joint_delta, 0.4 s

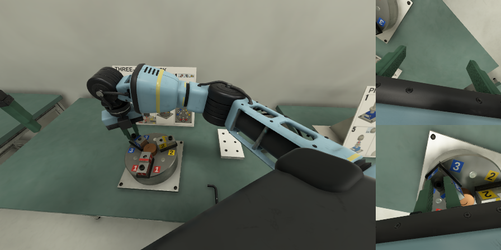R joints 111 3 -77 69 -101 99 65, 558 20 136, 1 0 -100, -1 -100 0, 20. L joints 137 44 -87 93 106 -106 51, 514 252 303, -1 0 -100, 0 100 0, 110. Torso joints 401. Base. Head -26 46. Camera 188 -35 507, 63 -30 -72, -44 -90 0

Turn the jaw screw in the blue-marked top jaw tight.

R510501496500513499344500 L500500500500500500500500 B500500500 E501500
